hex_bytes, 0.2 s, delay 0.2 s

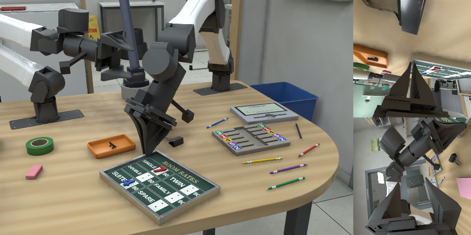R -116 207 837, 93 12 -34, -13 99 0, 63. L -63 378 718, -44 81 -38, 65 0 -76, 6. Camera 401, 0 38 92, 100 0 0

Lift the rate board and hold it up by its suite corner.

7FA81880A7EA7F97E828E7FD7AF70881A8047DDFFF
